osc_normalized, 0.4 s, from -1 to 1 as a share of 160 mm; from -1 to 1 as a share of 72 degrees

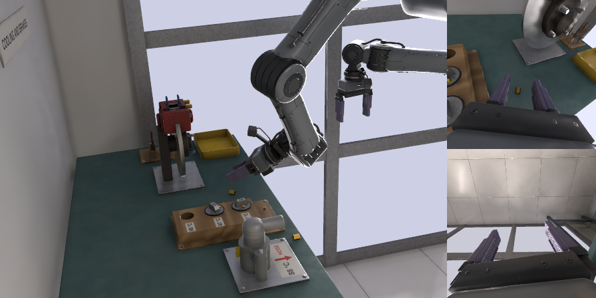R 391 30 140, 0 0 -100, 0 100 0, 94. L 319 494 72, 55 63 -54, 75 -66 0, 46. Base. Camera -894 980 715, 86 -32 -40, -38 -92 -7

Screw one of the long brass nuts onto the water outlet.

[0.000, 0.000, 0.000, 0.000, 0.000, 0.000, -1.00, 0.008, 0.011, -0.096, 0.000, 0.000, -0.007, 0.29, 0.000, 0.000, 0.000]
